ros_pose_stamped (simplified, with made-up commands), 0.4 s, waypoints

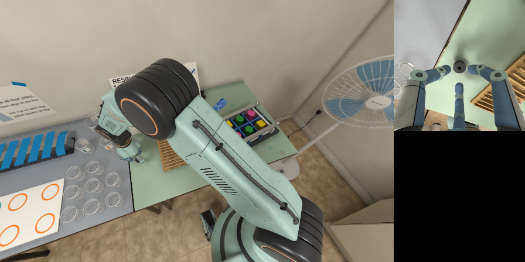R 404 360 843, -1 0 -100, 2 -100 0, 39, tips 0 -28 147, 24 14 146, -24 14 146. Base. Camera 38 187 1515, 51 -18 -84, -33 -94 0
pose: {position: {x: 0.4036, y: 0.3599, z: 0.8433}, orientation: {x: 1.000, y: 0.012, z: -0.003, w: 0.001}}
gripper: {position: 0.0394}
thumb: {thumb_x: 0.0000, thumb_y: -0.0276, thumb_z: 0.1466}
index: {index_x: 0.0241, index_y: 0.0137, index_z: 0.1463}
middle: {middle_x: -0.0241, middle_y: 0.0140, middle_z: 0.1464}
base: {forward: 0.0000, left: 0.0000, turn_left: 0.000}

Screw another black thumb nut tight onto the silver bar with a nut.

pose: {position: {x: 0.4098, y: 0.3627, z: 0.8182}, orientation: {x: 1.000, y: 0.012, z: -0.004, w: 0.001}}
thumb: {thumb_x: 0.0000, thumb_y: -0.0278, thumb_z: 0.1466}
index: {index_x: 0.0242, index_y: 0.0137, index_z: 0.1463}
middle: {middle_x: -0.0241, middle_y: 0.0141, middle_z: 0.1463}
base: {forward: 0.0000, left: -0.0002, turn_left: 0.000}
